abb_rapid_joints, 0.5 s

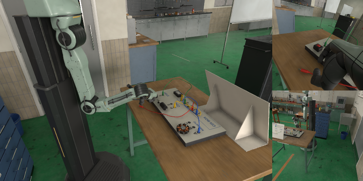R joints -13 -1 118 50 -102 -34, 363 254 71, -34 23 -91, 31 94 12, 11, tips 22 36 129, 23 78 130, 8 53 90, -13 48 80. Torso joints 680. Base. Camera 758 -650 700, -40 78 -48, 90 43 -5
MoveAbsJ [-13.4,-1.3,118.3,50.1,-102.5,-33.7], vmax, fine, tool0;
g_MoveTo 10.6;
Set_thumb [22.2,35.5,128.9];
Set_index [23.3,77.8,130.4];
Set_middle [7.8,52.6,89.6];
Set_ring [-13.4,48.2,79.7];
Set_torso [680.0];
Set_base [0.0,0.0,0.0];

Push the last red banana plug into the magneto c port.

MoveAbsJ [-14.0,3.0,106.2,50.4,-106.6,-31.7], vmax, fine, tool0;
g_MoveTo 10.5;
Set_thumb [22.4,35.4,129.1];
Set_index [23.6,78.5,130.9];
Set_middle [7.8,52.7,89.8];
Set_ring [-13.3,48.2,79.8];
Set_base [-0.1,0.0,0.0];
